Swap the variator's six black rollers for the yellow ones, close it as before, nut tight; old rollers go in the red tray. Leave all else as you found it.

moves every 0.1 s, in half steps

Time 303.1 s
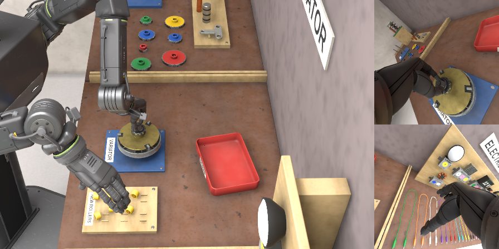C545 R464726429500600500592500461081t513490603i518589604m503590605r489590602l476588586e370702431 L473783537501600500460500408010t512477605i513446605m505463552r492464547l482465542e453688570

L499498502500588500500t500504500i500497500
L498500504502616501500m500500501r500500501l500500501e501480548
L498500504502634501500t501502500i500498500m500501505l501502502e529498586
L496498503500642500500t501501500m500502506r500501504l500502504e539508608
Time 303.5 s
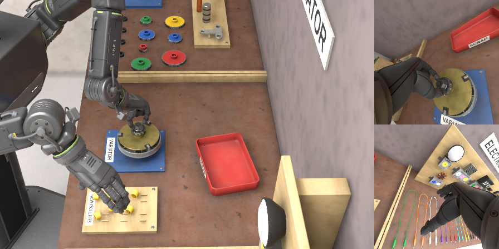C545 R464726429500600500592500461081t513490603i518589604m503590605r489590602l476588586e370702431 L473783537500600500417500445015t512480605i513443605m505463554r492464547l482465543e454685577

L496498500499644502500i500498500m500501506l501502504e555532639
L496500500497644501500m500500505r500501506l500501504e564568667
L496500500498644499500i499499500r500501504e568608694
L499498502496644498500m500499502r500501504l500500502e553636701
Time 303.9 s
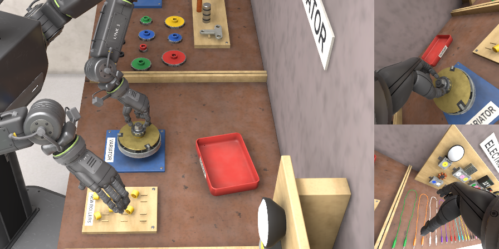C545 R464727429500600500592500461081t513490603i518589604m503590605r489590602l476588586e370702431 L472783537499600501403499523016t512481605i513441605m505464561r492466553l482467548e463694602

L500498504496644498500r500500502e528644688
L503498506498644499500l501500501e504622652
L503500506498636499500m500500501l500500501
L504498505496626498500l500500501
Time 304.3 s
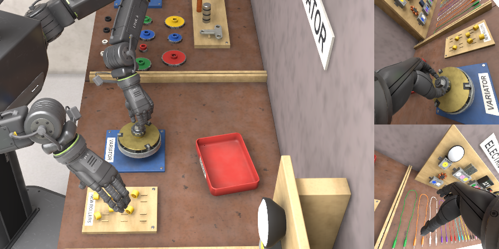C545 R464726429500600500592500461081t513490603i518589604m503590605r489590602l476588586e370702431 L472783537499600502450497586016t512481605i512440605m506464562r492466555l482467549e466713627

L504498500496620500500e499538527
L505496498496618500500
L504496497495620502500
L501496498495630502500
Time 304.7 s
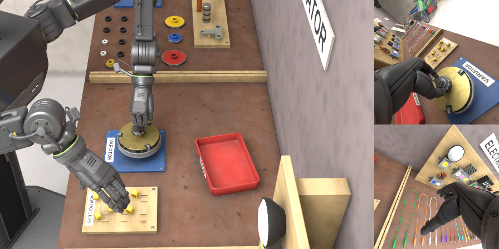C545 R464726429500600500592500461081t513490603i518589604m503590605r489590602l476588586e370702431 L473783538501600502514498599016t512481605i512440605m506464562r492466555l482467550e467720630

L498498499496638503500e540552440
L496496500496644503500
L495496497496642503500e538522400
L496496498499622502500e529502404
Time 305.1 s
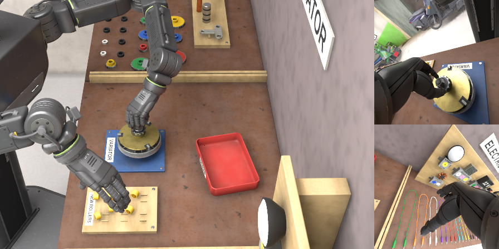C545 R464726429500600500592500461081t513490603i518589604m503590605r489590602l476588586e370702431 L473783537501600500580499561016t512481605i512440605m506464562r492466555l482467550e473727619

L496498498499596502500e519484415
L497498501500558500500
L496498503500530500500
L498500504
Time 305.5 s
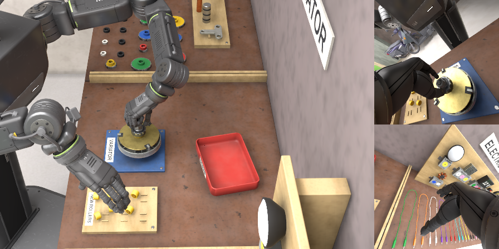C545 R464726429500600500592500461081t513490603i518589604m503590605r489590602l476588586e370702431 L472783537500600500597500523016t512481605i512440605m506464562r492466555l482467550e476725609

hold
hold
hold
hold
L499500502500512500500t500496500i500503500e501486482
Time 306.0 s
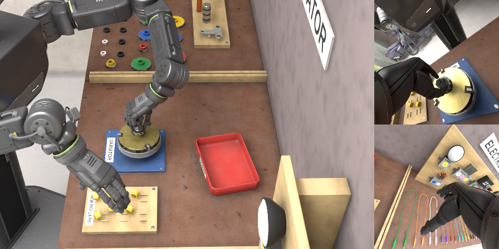C545 R464726429500600500592500461081t513490603i518589604m503590605r489590602l476588586e370702431 L472783537500600500598500521016t512481605i512440605m506464562r492466555l482467550e476725609

L499502502500524500500t500495500i500504500e498470470
L499502502501524498500t500495500i500504500
Lt500495500i500505500
L499500502t500496500i500504500
